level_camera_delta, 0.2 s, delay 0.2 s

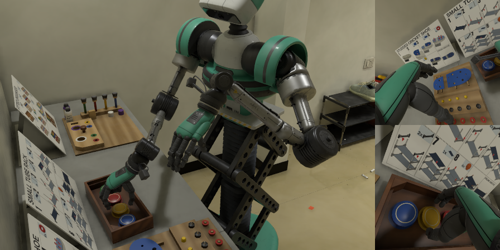R -236 794 952, -1 100 1, -98 -1 -18, 57, tips 15 11 124, 24 84 126, 6 82 125, -10 40 64, -22 39 58. L -2 530 832, 0 100 0, 76 0 65, 96, tips 15 12 123, 21 -106 124, 4 -106 125, -13 -107 122, -28 -104 102. Base. Camera 844, 0 46 89, 100 1 0

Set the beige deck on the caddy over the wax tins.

R472469534500487499486t500507500i500493500m500493500r500500502l500500502 L500500500
